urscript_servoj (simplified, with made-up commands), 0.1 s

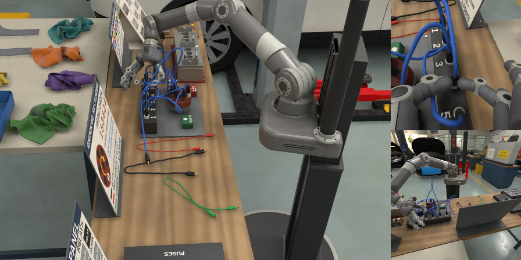R joints 44 64 25 59 -16 102 -65, 662 -181 108, -3 71 -70, 100 3 -1, 8, tips 0 -18 159, 30 94 176, 0 13 162, -30 94 176. Torso joints 813. Base. Camera 197 1501 1171, 11 -79 -60, -99 -17 3
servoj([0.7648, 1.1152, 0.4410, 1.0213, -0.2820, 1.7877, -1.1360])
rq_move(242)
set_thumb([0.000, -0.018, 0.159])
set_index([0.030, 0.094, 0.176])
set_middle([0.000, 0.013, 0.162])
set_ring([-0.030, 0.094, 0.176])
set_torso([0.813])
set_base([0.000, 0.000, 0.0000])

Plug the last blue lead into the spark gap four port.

servoj([0.7604, 1.1382, 0.4381, 1.0034, -0.2855, 1.7828, -1.1411])
rq_move(255)
set_thumb([0.000, 0.000, 0.148])
set_middle([0.000, -0.014, 0.143])
set_base([0.000, 0.000, 0.0006])
